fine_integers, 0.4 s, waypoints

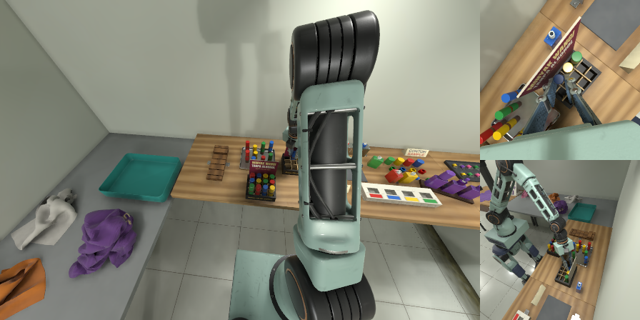R 573 -63 93, 27 -21 -94, -59 -81 1, 21. Base. Camera -3 144 680, 65 7 -76, 11 -99 0
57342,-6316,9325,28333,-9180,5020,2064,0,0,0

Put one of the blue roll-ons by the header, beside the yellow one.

57333,-6321,9124,28343,-9184,5021,3584,1,3,1
